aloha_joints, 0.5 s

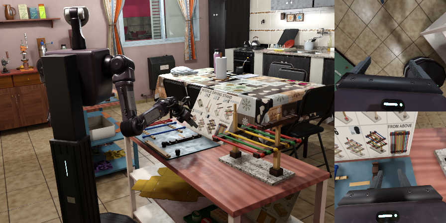R joints -21 13 15 116 23 -64 13, 423 -476 120, 45 -49 -75, -68 -73 7, 42. L joints -2 -3 39 104 -5 -92 -34, 386 462 65, 13 9 -99, 0 -100 -9, 110. Torso joints 742. Base. Camera -1305 -993 725, 89 35 -27, 35 -93 -5
[-0.028, -0.044, 0.679, 1.815, -0.081, -1.613, -0.601, 1.00, -0.370, 0.223, 0.254, 2.019, 0.401, -1.113, 0.229, 0.38, 0.742, 0.000, 0.000, 0.000]

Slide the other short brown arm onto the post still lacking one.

[-0.028, -0.044, 0.678, 1.816, -0.081, -1.613, -0.601, 1.00, -0.411, 0.220, 0.037, 1.986, 0.545, -0.985, 0.274, 0.38, 0.742, 0.000, 0.000, 0.000]
